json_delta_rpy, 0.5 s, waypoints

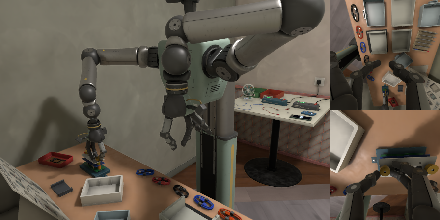R 459 -232 96, 0 0 -100, 17 -98 0, 21, tips 0 -20 145, 23 25 147, 0 19 147, -23 102 129. L 414 323 345, 1 1 -100, 100 0 1, 18, tips 0 18 145, 23 -103 129, 0 -17 147, -23 -103 129. Base. Camera 814 805 645, -57 -76 -30, -79 61 -5

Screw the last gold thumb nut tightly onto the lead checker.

{"right": {"position": {"x": 1.6, "y": 4.5, "z": -2.5}, "rotation": {"roll": 0.0, "pitch": 0.1, "yaw": -18.5}, "grip": 0.03, "thumb": {"thumb_x": 0.0, "thumb_y": 8.7, "thumb_z": -3.9}, "index": {"index_x": 0.0, "index_y": -7.6, "index_z": -2.1}, "middle": {"middle_x": 0.0, "middle_y": -8.1, "middle_z": -3.2}, "ring": {"ring_x": 0.0, "ring_y": -7.0, "ring_z": 6.0}}, "left": {"position": {"x": 0.4, "y": 0.1, "z": -0.1}, "grip": 0.15, "thumb": {"thumb_x": 0.0, "thumb_y": 0.0, "thumb_z": -0.1}, "index": {"index_x": 0.0, "index_y": 0.4, "index_z": -0.4}, "middle": {"middle_x": 0.0, "middle_y": -0.6, "middle_z": -0.4}, "ring": {"ring_x": 0.0, "ring_y": 0.4, "ring_z": -0.4}}, "base": {"forward": 0.0, "left": 0.1, "turn_left": 0.0}}
